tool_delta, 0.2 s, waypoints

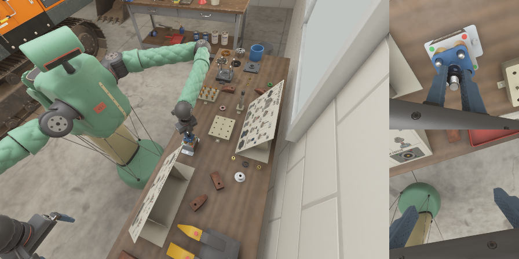R -500 625 19, 0 100 0, -42 0 -91, 110. L -106 838 535, 0 100 0, 83 0 56, 20. Base. Camera 984, -7 83 56, 100 8 0

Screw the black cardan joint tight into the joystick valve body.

R500500500 L500500500500500517492 B500500500
